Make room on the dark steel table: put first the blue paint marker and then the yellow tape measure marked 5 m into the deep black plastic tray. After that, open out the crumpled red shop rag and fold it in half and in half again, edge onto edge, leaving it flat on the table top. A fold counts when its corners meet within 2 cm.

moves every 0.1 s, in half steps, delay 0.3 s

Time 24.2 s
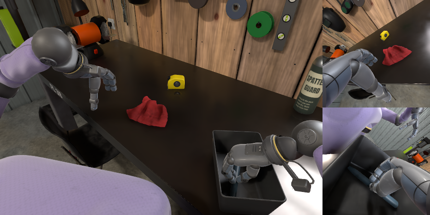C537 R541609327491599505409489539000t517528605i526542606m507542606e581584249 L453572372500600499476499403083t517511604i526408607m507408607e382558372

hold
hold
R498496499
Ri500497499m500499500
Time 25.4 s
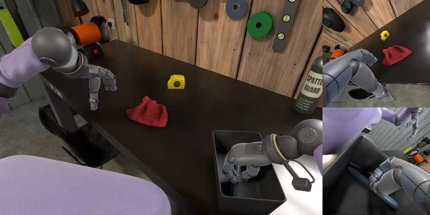C537 R542609328491599505409490539000t517529605i526543606m507543606e581584250 L453572372500600499476499403083t517511604i526408607m507408607e382558372

Rt500496500
Rt500498500
R497498497t500501500
hold
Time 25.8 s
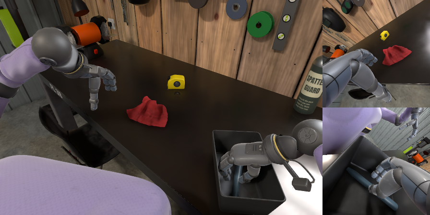C537 R542609328491599505409490539022t517520606i526558606m507558606e581584250 L453572372500600499476499403083t517511604i526408607m507408607e382558372

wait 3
R497496500
R497496503
R497496503497500500500
R497498500
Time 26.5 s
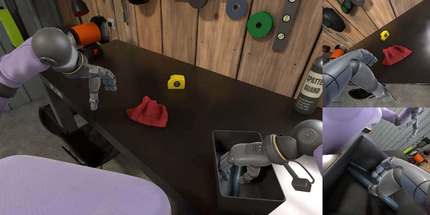C537 R542609328491599505409490539022t517521606i526559607m507559607e581584250 L453572372500600499476499403083t517511604i526408607m507408607e382558372

R496498499500500500500
hold
hold
R499482494t500492500i500508500m500508500
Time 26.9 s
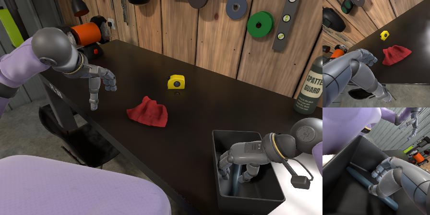C537 R541609328490599504409490539022t517521606i526559607m507559607e581583251 L453572372500600499476499403083t517511604i526408607m507408607e382558372

R499462492t500480500i500520500m500516501
R499434492501504498500t500476500i500524500m500523500
R495410496503506500500m500518500
R494400508504516501500
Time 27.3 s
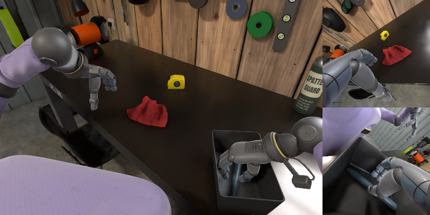C537 R541605327491599504409490539036t517514606i526566607m507566607e581583251 L453572372500600499476499403083t517511604i526408607m507408607e382558372

R491408524506526502500
R484438554506528502500
R477468582507528504500
R472488596507528504500
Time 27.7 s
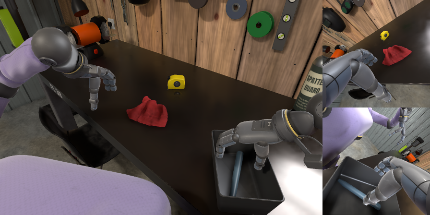C537 R541586330491599508414488549072t517496606i526584607m507584607e582579255 L453572372500600499476499403083t517511604i526408607m507408607e382558372

R474494598509528502500e494462557
R474496598509528502500e492462563
R474494598509528502500e491470565
R474498598507528501500e486470571
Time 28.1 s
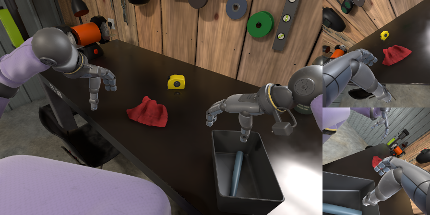C537 R536582350491598515426483565072t517496606i526584607m507584607e581571267 L453572372500600499476499403083t517511604i526408607m507408607e382558372

R474498598507528501500e481468570
R474498598509528502500e477472572
R474498598509528502500e473472571
R474496598509528502500e465468574
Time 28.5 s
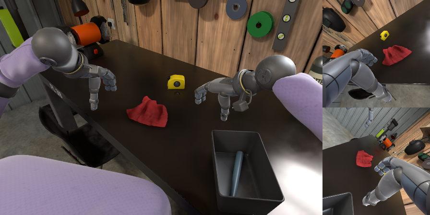C537 R532582369493598521439479577072t517496606i526584607m507584607e580566277 L453572372500600499476499403083t517511604i526408607m507408607e382558372

R474496598509528502500
R475498599509528502500
R475502599509528502500
R474506598507528501500
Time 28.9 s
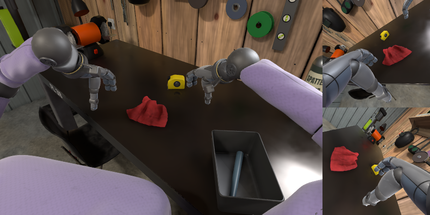C537 R526581391496596527457474586072t517496606i526584607m507584607e574559293 L453572372500600499476499403083t517511604i526408607m507408607e382558372

R474510598507528501500e436490577
R477516597509528502500e431496578
R478522596509528502500e427510579
R476528595507528501500e418522577
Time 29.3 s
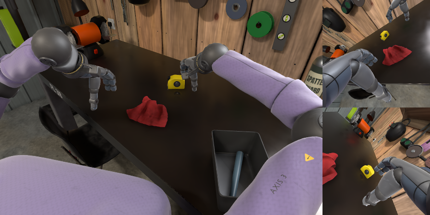C537 R521583416502594533478468592072t517496606i526584607m507584607e559555313 L453572372500600499476499403083t517511604i526408607m507408607e382558372

R476532595507528501500e409530575
R478528586509526502500e406534570
R482526576507524501500e401538561
R486520561506518499500e408542549
